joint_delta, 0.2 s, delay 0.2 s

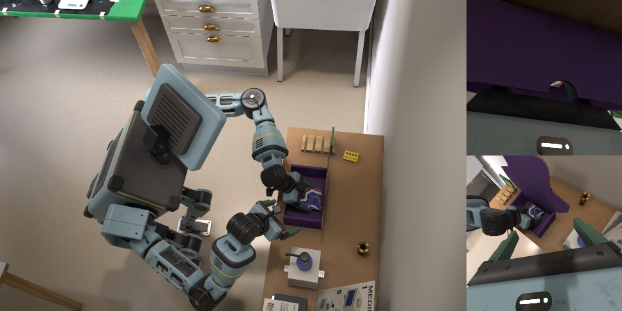R joints 117 31 -33 98 -102 99 9, 596 -151 274, 48 52 -71, 74 -67 1, 110. L joints 130 14 -95 88 -123 78 -101, 658 22 36, 60 2 -80, -1 100 2, 84. Torso joints 263. Base. Camera 703 -642 1615, -20 45 -87, 97 19 -13

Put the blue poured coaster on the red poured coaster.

L500501501500501498498520 B500500500
